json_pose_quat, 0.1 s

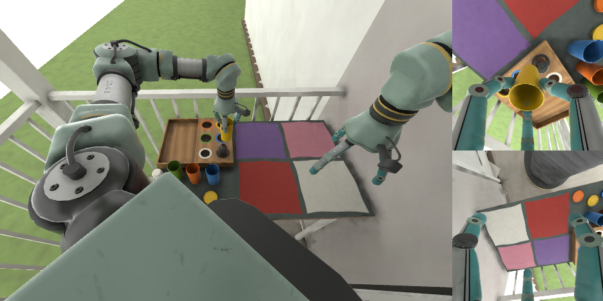R 452 -12 341, 0 0 -100, 0 100 0, 142, tips 0 -82 147, 71 41 147, -71 41 147. L 469 389 200, 5 3 -100, -84 -54 -6, 48, tips 0 30 146, 28 -16 146, -29 -17 146. Base. Head 41 53. Camera 79 50 702, 45 40 -80, 66 -75 0
{"right": {"position": [0.452, -0.012, 0.341], "rotation": [0.001, -0.001, -1.000, 0.000], "gripper": 0.142, "thumb": [0.000, -0.082, 0.147], "index": [0.071, 0.041, 0.147], "middle": [-0.071, 0.041, 0.147]}, "left": {"position": [0.469, 0.389, 0.200], "rotation": [0.024, -0.878, 0.479, -0.017], "gripper": 0.048, "thumb": [0.000, 0.030, 0.146], "index": [0.028, -0.016, 0.146], "middle": [-0.029, -0.017, 0.146]}, "base": [0.000, 0.000, 0.000], "head": [0.719, 0.921]}

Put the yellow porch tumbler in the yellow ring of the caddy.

{"right": {"position": [0.453, -0.012, 0.341]}, "left": {"position": [0.501, 0.427, 0.198], "rotation": [0.028, -0.890, 0.456, -0.017], "gripper": 0.033, "thumb": [0.000, 0.018, 0.142], "index": [0.012, -0.007, 0.140], "middle": [-0.013, -0.008, 0.140]}, "head": [0.717, 0.920]}
